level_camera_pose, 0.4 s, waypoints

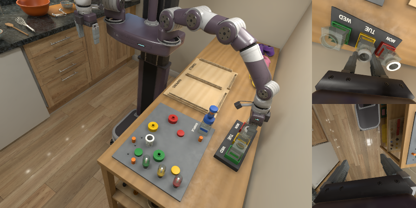R -292 445 898, 0 100 0, 85 0 -52, 94. L 510 640 539, 14 99 -7, 44 0 90, 40. Base. Camera 1641, 7 69 72, 99 -10 0
R427611475500600500585500448094 L628660385514599493544500590040 B500500500

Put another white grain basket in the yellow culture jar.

R427611474 L628660385514599493544500590064
